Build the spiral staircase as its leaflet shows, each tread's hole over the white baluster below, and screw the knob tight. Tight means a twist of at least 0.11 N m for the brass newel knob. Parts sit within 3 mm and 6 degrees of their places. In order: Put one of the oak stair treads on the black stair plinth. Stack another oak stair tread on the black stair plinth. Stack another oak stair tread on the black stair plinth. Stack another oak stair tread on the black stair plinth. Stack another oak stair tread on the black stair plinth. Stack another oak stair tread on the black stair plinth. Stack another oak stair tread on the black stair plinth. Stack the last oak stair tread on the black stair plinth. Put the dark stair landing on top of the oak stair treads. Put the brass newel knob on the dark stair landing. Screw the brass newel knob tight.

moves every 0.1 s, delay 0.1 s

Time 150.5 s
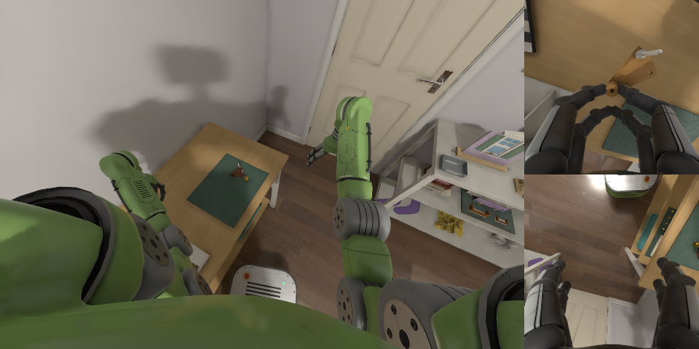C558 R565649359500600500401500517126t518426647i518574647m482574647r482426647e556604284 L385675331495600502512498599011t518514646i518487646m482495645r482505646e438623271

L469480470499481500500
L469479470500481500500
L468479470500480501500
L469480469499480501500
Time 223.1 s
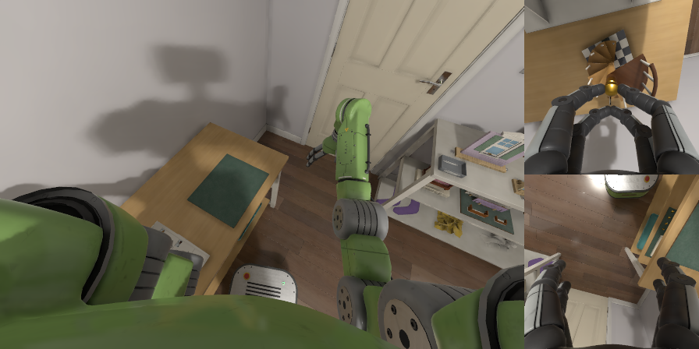C558 R566649359500600500401500517126t518426647i518574647m482574647r482426647e556605285 L336662272496600505418499442014t519514646i518484646m482494645r482503646e413616259

L510499503500556500500
L510499501500556500500
L511499499500557499500
L510499497500558499500
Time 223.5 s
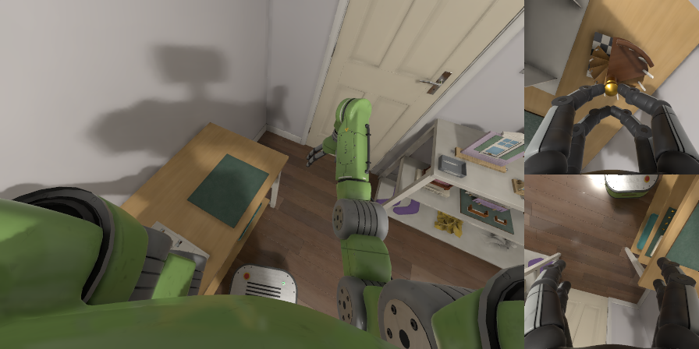C558 R566649359500600500401500517126t518426647i518574647m482574647r482426647e556605285 L339662273501600506403500522014t519514646i518484646m482494645r482503646e414611259

L509499495500558499500
L508499493500557500500
L507500492500557500500
L505499493500549500500
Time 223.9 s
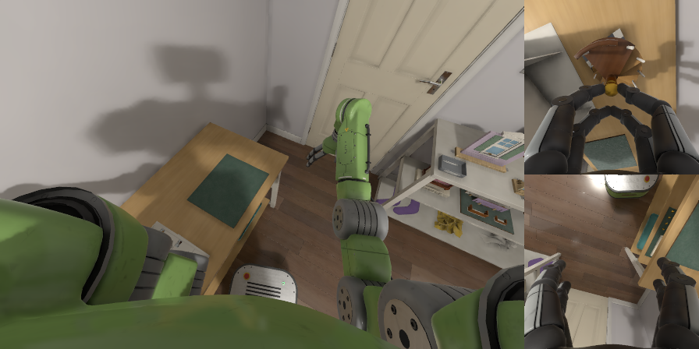C558 R566650359500600500401500517126t518426647i518574647m482574647r482426647e556605285 L342662271505600504444500583014t520514646i518484646m482494645r482503646e415608259

L504499494500537500500
L503500495500530500500e499498500
L502500495500528499500t497472484i501540475e499500500
L501500495500528499500i501540475
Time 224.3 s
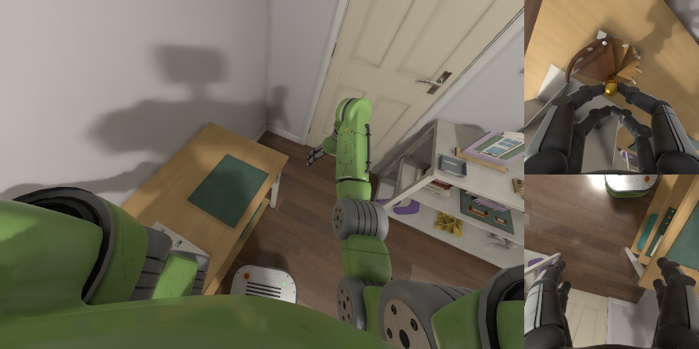C558 R566649359500600500401500517126t518426647i518574647m482574647r482426647e556605285 L343662269507600500500500600013t521514646i518484646m482494645r482503646e415604259

L502500495500527500500i502539476
L503500496500520500500t497472484i502538477
L504500498500510499500i502537477
L505500498i502536478
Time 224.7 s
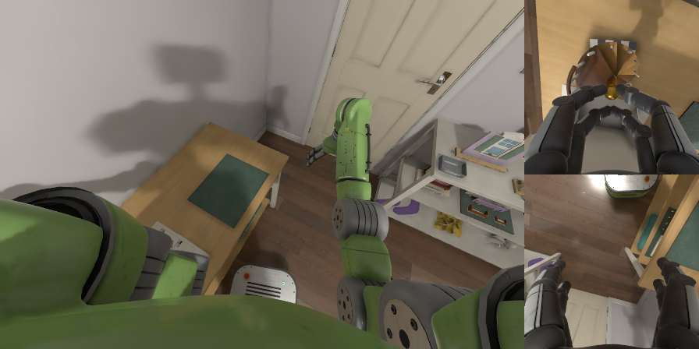C558 R566649359500600500401500517126t518426647i518574647m482574647r482426647e557605285 L342662268506600498527501596010t520512645i518486645m482494645r482503646e416603259

Li502537478
Li502537478
L503501499i503537478
Li503536478
Li503536478
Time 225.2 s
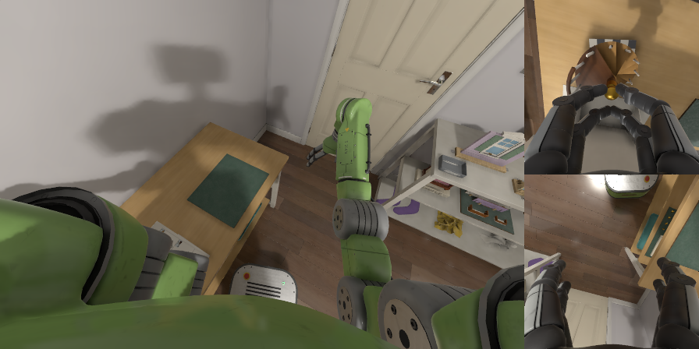C558 R566649359500600500401500517126t518426647i518574647m482574647r482426647e557605285 L342662268506600498528501596010t520512645i518486645m482494645r482503646e415603259

L502499499500500500500i503536478
Li503537478
Li503536478
Li503536478
Lt498476486i503533480m500534476r500465474
Lt499489495i502516493m500517491r500482491
Lt500501500i500500501m500499500r500501500
Li500499500m500498500r500502500
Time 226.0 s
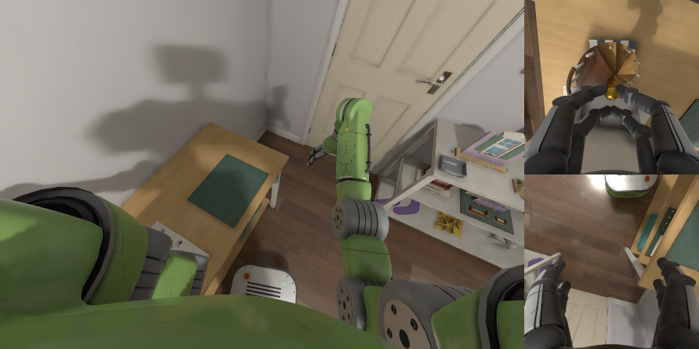C558 R566649359500600500401500517126t518426647i518574647m482574647r482426647e557605285 L342662268506600497528501596012t520513646i518486645m482493646r482504646e415603259

L503499498t500501500i500499500m500497500r500503500
Lt500501499i500499499m500497499r500503499
Lt500503500i500498500m500496500r500504500
Lt499508500i500493500m500488500r500513500
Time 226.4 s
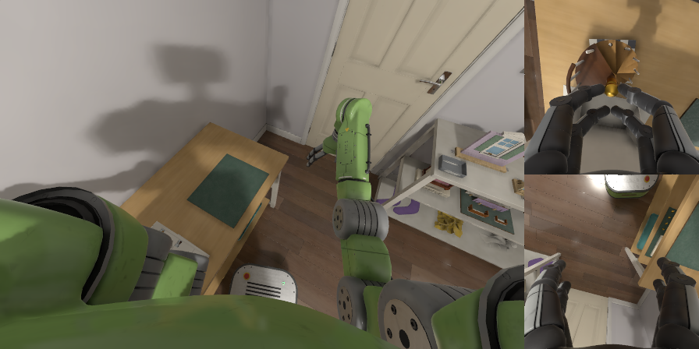C558 R566649359500600500401500517126t518426647i518574647m482574647r482426647e556605285 L342662268506600497528501596018t520516646i518482646m482490645r482508646e415603259

Lt498510501i500491501m500489501r500514501
Lt499506501i500493501m500491501
Lt499500501i500499501
Lt500497500i500503500
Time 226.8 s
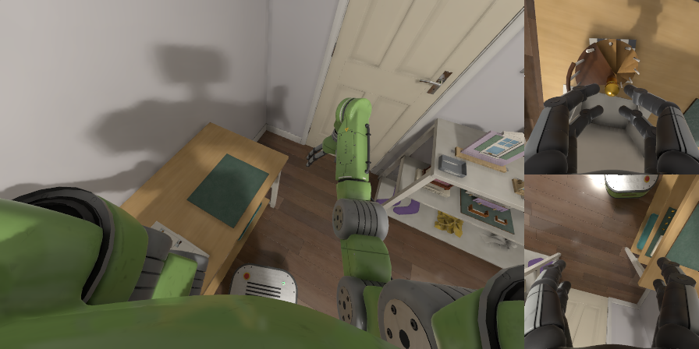C558 R565649359500600500401500517126t518426647i518574647m482574647r482426647e556605285 L342662268507600497528501596034t519524647i518475647m482479646r482521647e414603259

Li500504500
hold
hold
L503500502501481500500t500499500i500502500m500501500r500498500
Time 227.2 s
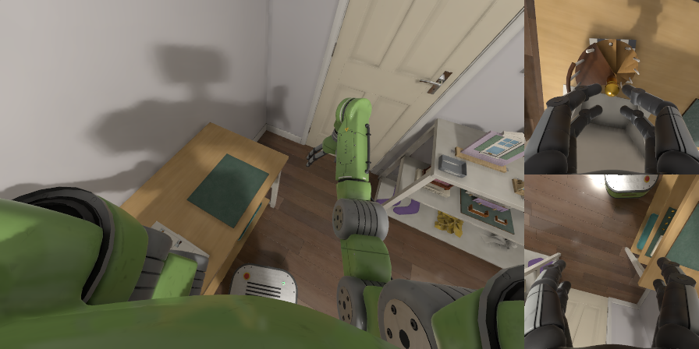C558 R565649359500600500401500517126t518426647i518574647m482574647r482426647e556605285 L342662268506600497528501596027t519522646i518478647m482479646r482522647e414603259

L506502504501466500500t500494498i500508497m500508497r500491497
L505502503500475500500t500498500i500502500m500502500r500497500
L503501500500491500500t500496500i500504500m500504500r500495500
L501499499t500498501i500498501
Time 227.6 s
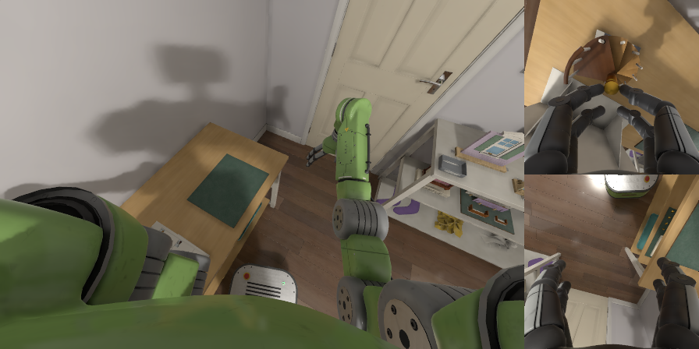C558 R565649359500600500401500517126t518426647i518574647m482574647r482426647e556605285 L344663269507600500495500600021t519519646i518481646m482482646r482517646e416606259

Lt500496501m500503501r500496501
Lt500496500m500504500r500495500
Lt500501500m500504500r500495500
Lm500505500r500494500
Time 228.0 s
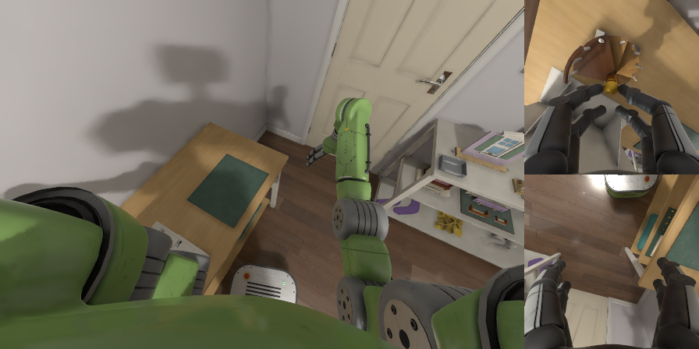C558 R565649359500600500401500517126t518426647i518574647m482574647r482426647e556605285 L343662269507600500495500600020t519516647i518480647m482485646r482513647e415605259

Lm500504500r500495500
Lm500504500r500495500
Lm500505500r500495500
hold
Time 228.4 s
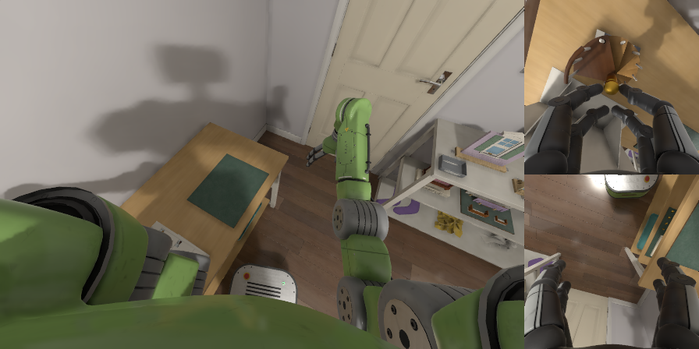C558 R565649359500600500401500517126t518426647i518574647m482574647r482426647e556605285 L343663269507600500496500600022t519518647i518480647m482491646r482506647e415605259

Lm500505500
Lt500494498i500509498m500508497r500491496
Lt500482492i500525489m500524486r500475485
Lt500495500i500504500m500503499r500498499
Lt500491497i500513495m500515493r500485492
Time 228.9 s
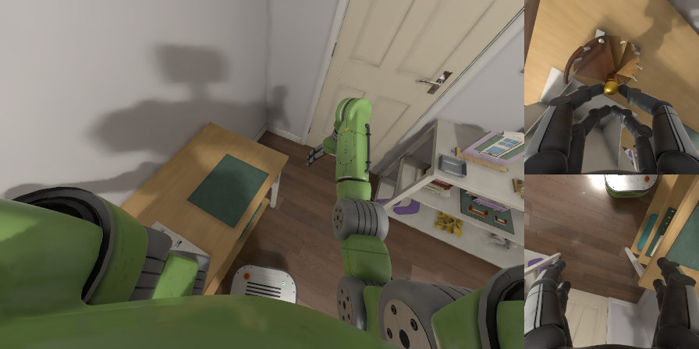C558 R565649359500600500401500517126t518426647i518574647m482574647r482426647e556605285 L343662269507600500496500600017t519515646i518483646m482493646r482505647e415606259

Lt500481491i500528486m500529482r500470481
L501500499500501500500t500472483i500540475m500540470r500459468
L500500498500509500500i500539476r500460469
L500499496500517500500i500539476
L500499495500521500500t500474485
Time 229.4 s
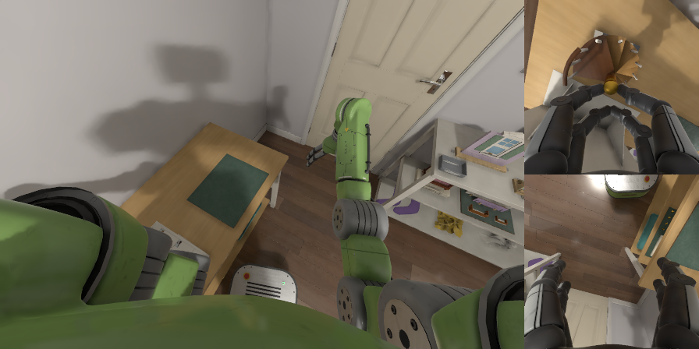C558 R565649359500600500401500517126t518426647i518574647m482574647r482426647e556605285 L343663269507600499508500600014t519513645i518483646m482494646r482503646e415605259

L499499496500521500500
L499499497500514500500
hold
hold
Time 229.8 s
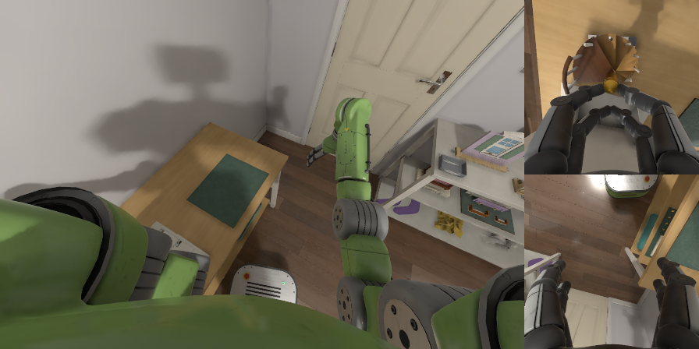C558 R565649359500600500401500517126t518426647i518574647m482574647r482426647e556605285 L343662268507600498527500596013t520513645i518484646m482494646r482503646e415604259

L500500499500500500500
hold
hold
hold
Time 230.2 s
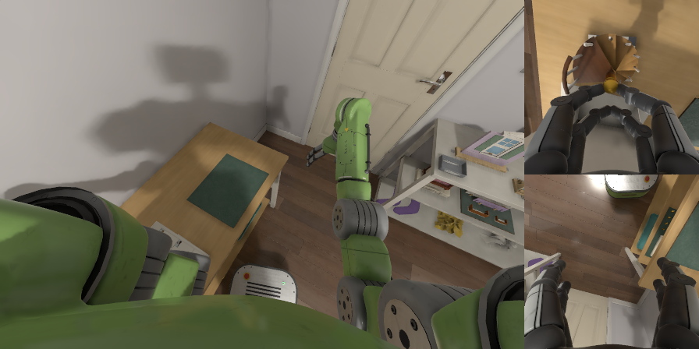C558 R565649359500600500401500517126t518426647i518574647m482574647r482426647e556605285 L344663268507600498527500596013t520513645i518484646m482494646r482503646e415604259

Lt499478489i501535481m500535477r500465476
Lt499491496i500516494m500516492r500484492
Lt500501500i500500501m500499500r500501500
Lt500501500i500499500m500498500r500502500
Lt500501500i500498500m500497500r500503500
Lt500501499i500498499m500497499r500503499
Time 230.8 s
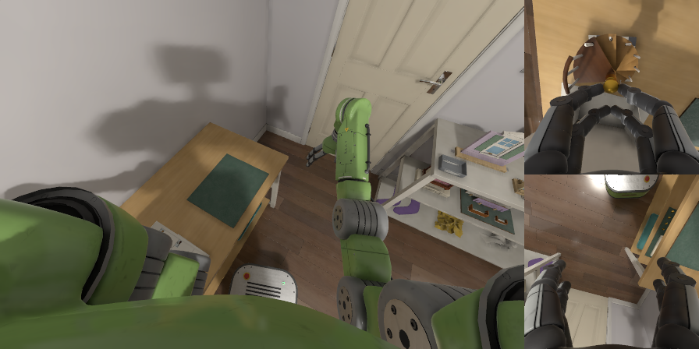C558 R565649359500600500401500517126t518426647i518574647m482574647r482426647e556605285 L344662268507600498527500596018t520515645i518481646m482491646r482506647e415604259

Lt500504500i500496500m500495500r500505500
Lt499509501i500493500m500488500r500512500
Lt499509501i500493500m500488500r500514500
Lt499504501i500497500m500491500
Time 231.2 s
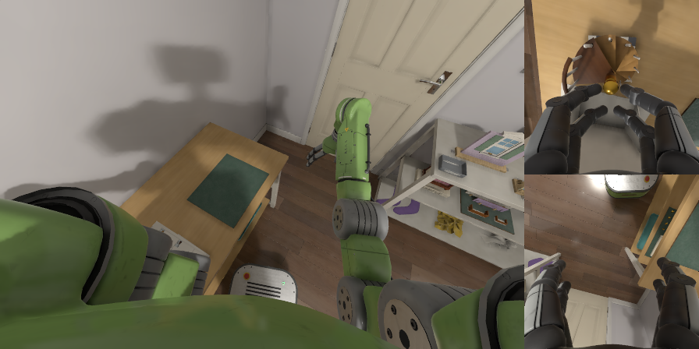C558 R565649359500600500401500517126t518426647i518574647m482574647r482426647e556605285 L344663268507600498527500596028t519521646i518477646m482485646r482513647e416604259

Lt500499500i500501500
Li500504500r500502500
Lt500498500
hold
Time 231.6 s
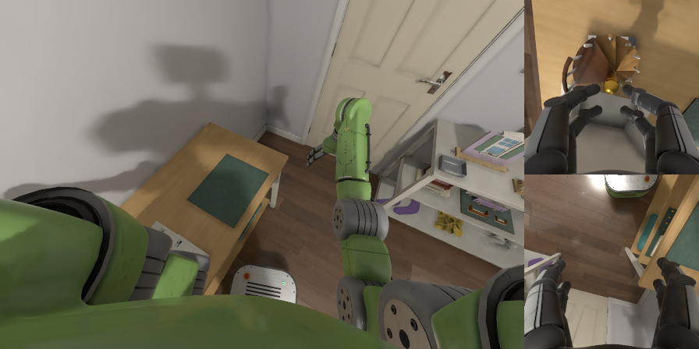C558 R565649359500600500401500517126t518426647i518574647m482574647r482426647e556605285 L344663268507600498527500596029t519522646i518477646m482478646r482522646e416604259

hold
L498498501501490501500m500501500r500499500
L496497503501480501500t500497499i500504499m500505499r500495499
L498497501501485500500t500488496i500518494m500518494r500482494
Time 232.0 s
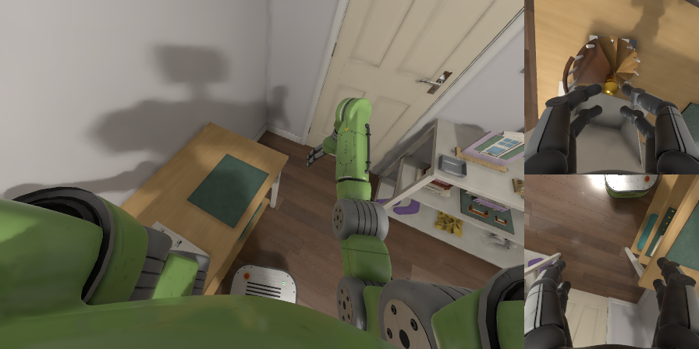C558 R565649359500600500401500517126t518426647i518574647m482574647r482426647e556605285 L343662269507600499513500599027t519521646i518478646m482479646r482520646e415604259

Lt500497501i500503501m500503501r500497501
L501499499500499500500t500499502i500497502m500502502r500498502
Lt500505502m500498503r500502503
Li500497500m500503501r500497501
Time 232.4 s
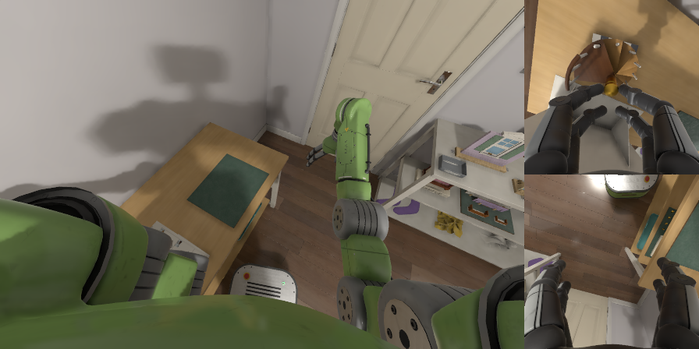C558 R566649359500600500401500517126t518426647i518574647m482574647r482426647e556605285 L343662269507600500508500600021t519517647i518480647m482485646r482515646e415604259

Lm500505500r500495500
Lm500505500r500495500
Lm500505500r500495500
Lm500505500r500495500
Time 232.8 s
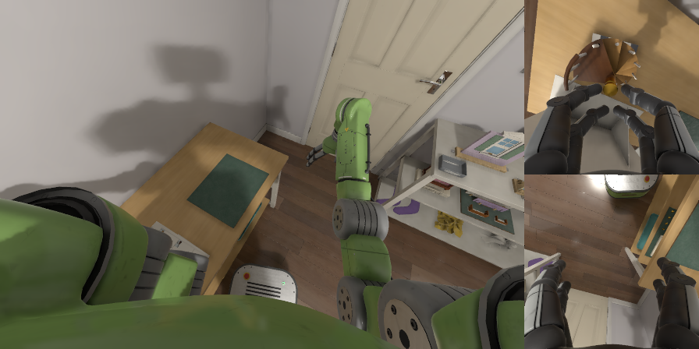C558 R565649359500600500401500517126t518426647i518574647m482574647r482426647e556605285 L342662269507600500508500600026t519521647i518479646m482491647r482509647e414604259

Lm500505500r500495500
Lt500490497i500513496m500513494r500487494
Lt500478491i500529487m500527483r500473483
Lt500496501i500503501m500502500r500498500
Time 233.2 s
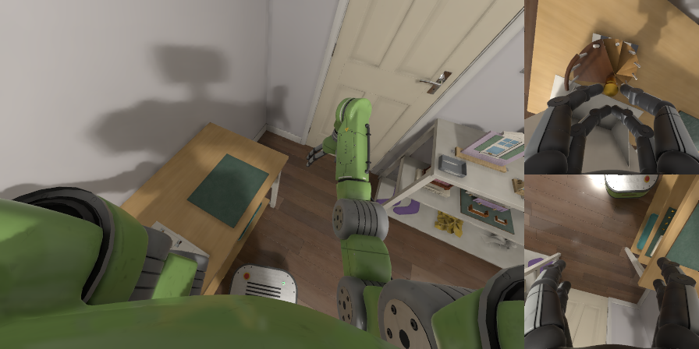C558 R566649359500600500401500517126t518426647i518574647m482574647r482426647e556605285 L342662269507600500508500600016t519515645i518483645m482495646r482505646e414604259

Lt500498500i500505499m500508497r500492497
Lt500487494i500521491m500523487r500477487
Lt500476486i500536479m500537473r500463473
Lt500474485i500539476m500539470r500461469
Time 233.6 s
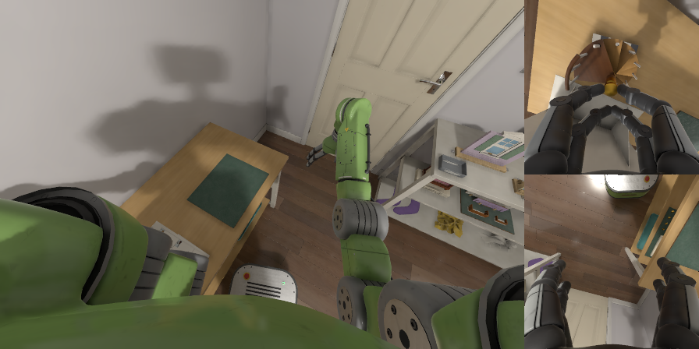C558 R565649359500600500401500517126t518426647i518574647m482574647r482426647e556605285 L342662269507600500508500600014t519513645i518483645m482495646r482505646e414604259

L501499499500502500500m500539471r500460470
L501499497500512500500i500539477m500539471
L500499496500522501500
L499499495500527501500
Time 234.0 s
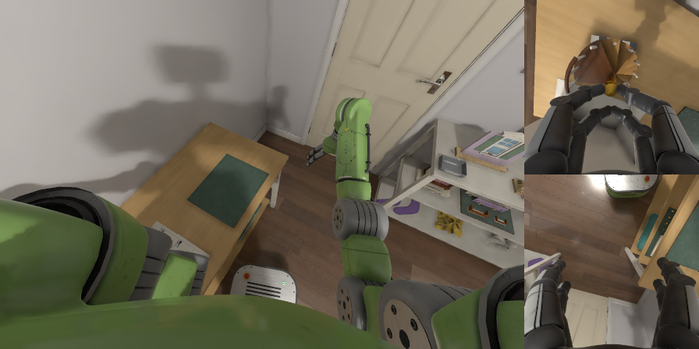C558 R565649359500600500401500517126t518426647i518574647m482574647r482426647e556605285 L342662268506600499524500597013t520513645i518484645m482495646r482504646e415604259

L499499495500527500500
L499500497500517500500
L500500498500506500500
hold
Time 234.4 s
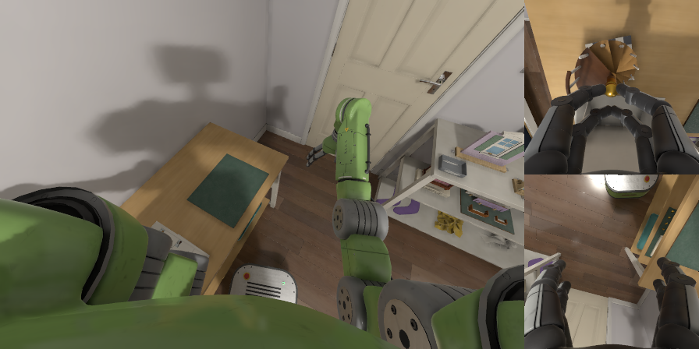C558 R565649359500600500401500517126t518426647i518574647m482574647r482426647e556605285 L342662267506600497547500588012t520513645i518485645m482495646r482504646e415602259

hold
Lt499487494i500521491m500522488r500478488
Lt501500500i500501500m500501500r500499500
Lt500501500i500499500m500499500r500501500
L502500499t500501500i500499500m500499500r500501500
Lt499501500i500498500m500499499r500501499
Lt499502500i500498500m500498499r500502499
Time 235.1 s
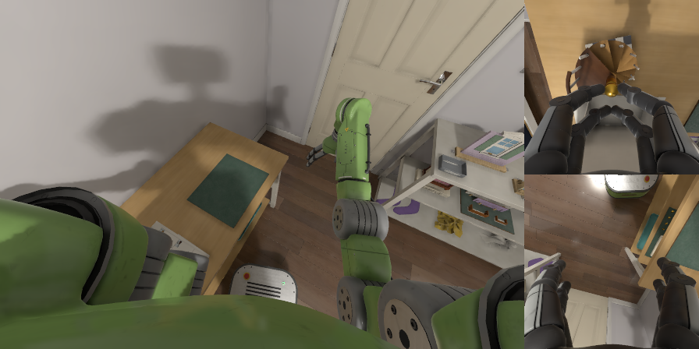C558 R565649359500600500401500517126t518426647i518574647m482574647r482426647e556605285 L342662267506600497548500588017t521515645i518482645m482493647r482507647e415602259

Lt499508500i500493500m500490499r500510499
Lt499510501i500492501m500487500r500514500
Lt499506501m500488501
Lt499501501i500498501
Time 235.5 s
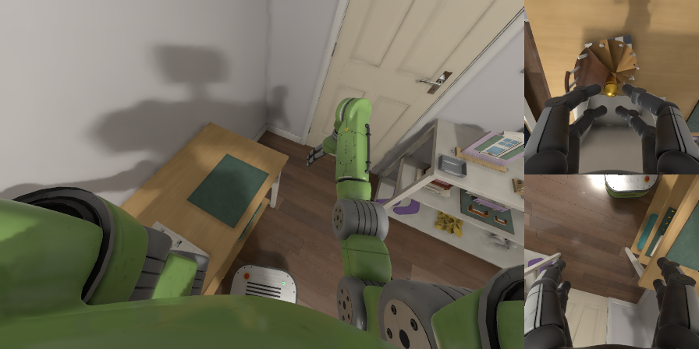C558 R566649359500600500401500517126t518426647i518574647m482574647r482426647e556605285 L342662267506600497548500588034t519524646i518475646m482482646r482518646e415602259

Lt499497500i500502500
Li500504500
Lt500498500i500504500
hold
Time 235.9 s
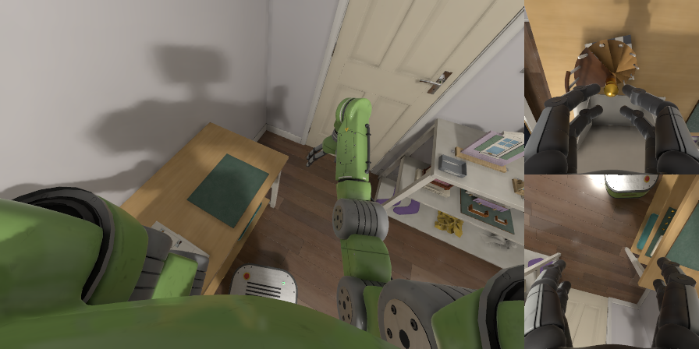C558 R565649359500600500401500517126t518426647i518574647m482574647r482426647e556605285 L342662267506600497548500588028t518522646i518477646m482479647r482521646e415602259

hold
L501487499t500506500i500494500m500493500r500507500e499498500
L502475498501501501500t500512500i500489500m500488500r500512500e501498500
L509472498501500504500i500489500
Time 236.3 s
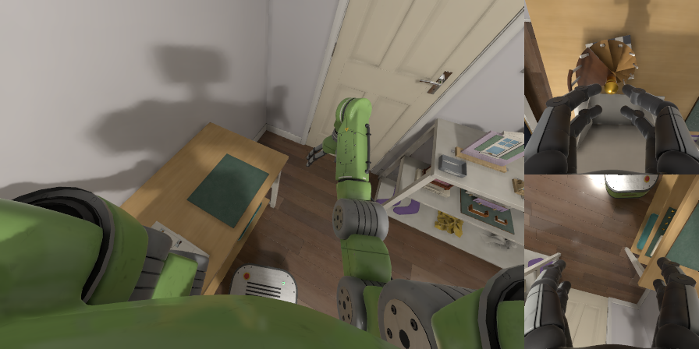C558 R566649359500600500401500517126t518426647i518574647m482574647r482426647e556605285 L342656267505600497548500588036t519526646i518474647m482474647r482526647e415601259

L517477497501500508500
L521485496501500510500
L521494496501500509500
L517499497501500507500
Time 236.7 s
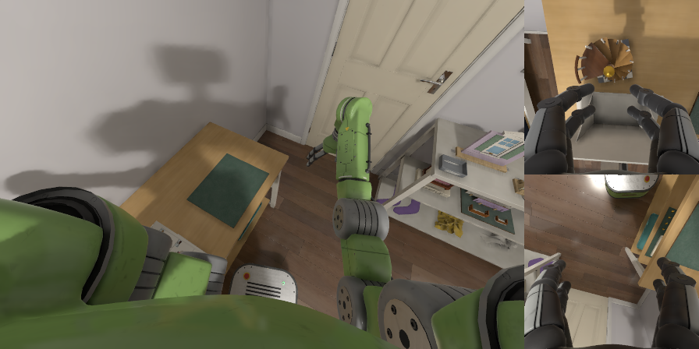C558 R565649359500600500401500517126t518426647i518574647m482574647r482426647e556605285 L349650266491600499548505588050t519533646i518467647m482467647r482533646e428606257

L512500498501500506500
L506501498
hold
hold
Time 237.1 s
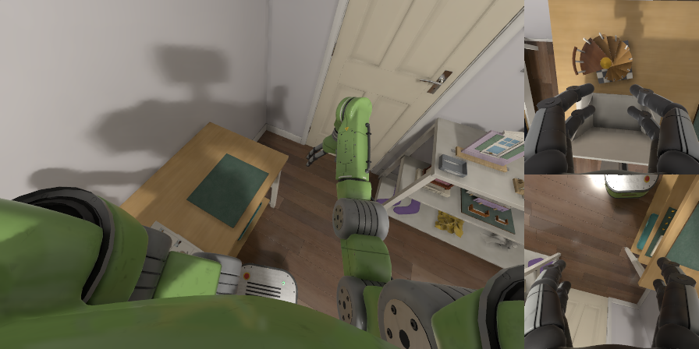C558 R565649359500600500401500517126t518426647i518574647m482574647r482426647e556605285 L352650266486599499548507588050t519533646i518467647m482467647r482533646e434609257

hold
hold
hold
hold
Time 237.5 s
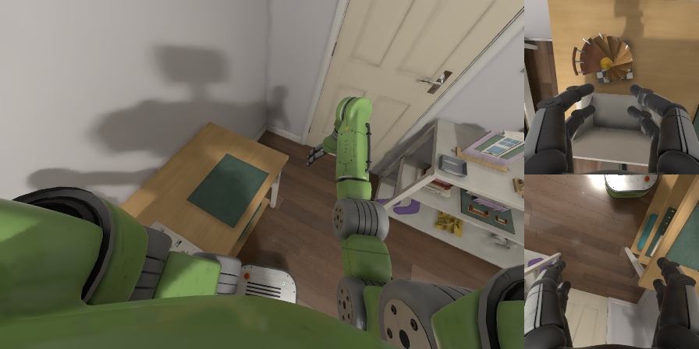C558 R565649359500600500401500517126t518426647i518574647m482574647r482426647e556605285 L352650266486599499548507588050t519533646i518467647m482467647r482533646e434609257

hold
hold
hold
hold
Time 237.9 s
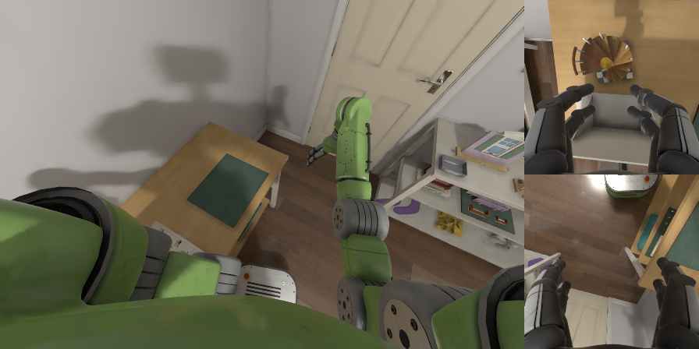C558 R565649359500600500401500517126t518426647i518574647m482574647r482426647e556605285 L352650266486599499548507588050t519533646i518467647m482467647r482533646e434609257

hold
hold
hold
hold
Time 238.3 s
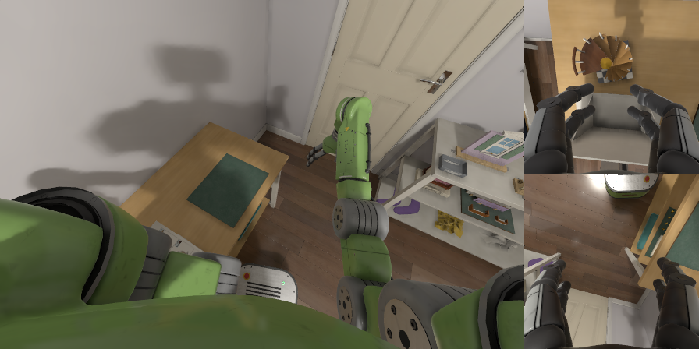C558 R565649359500600500401500517126t518426647i518574647m482574647r482426647e556605285 L352650266486599499548507588050t519533646i518467647m482467647r482533646e434609257

done
